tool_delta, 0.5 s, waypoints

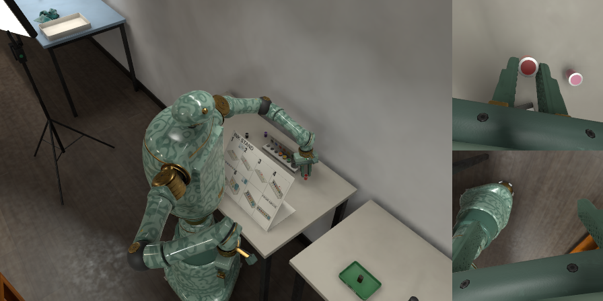R -28 1170 651, 0 100 0, -34 0 -94, 110. L 350 1451 1316, 8 98 -19, -99 6 -12, 22. Base. Camera 1541, -2 70 72, 100 3 0

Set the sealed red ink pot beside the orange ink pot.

R500500500500500500500 L324576462518499452495 B500500500
